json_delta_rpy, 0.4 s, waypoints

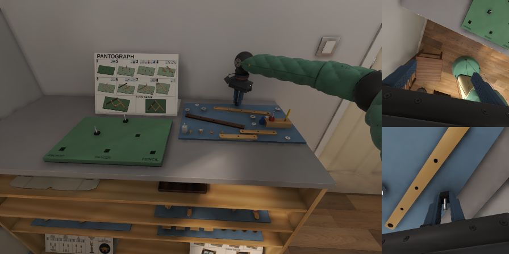R 978 -353 37, -1 0 -100, 84 54 0, 17. L 548 542 485, 0 0 -100, 0 -100 0, 110. Base. Head -6 34. Camera 150 -8 465, 82 -9 -57, -11 -99 0

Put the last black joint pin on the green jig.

{"right": {"position": {"x": -18.3, "y": 38.5, "z": 31.1}, "rotation": {"roll": -0.2, "pitch": 0.0, "yaw": -3.3}, "grip": 0.00}, "left": {"position": {"x": -0.5, "y": 0.2, "z": 0.1}}, "base": {"forward": 0.0, "left": 0.1, "turn_left": 0.0}}
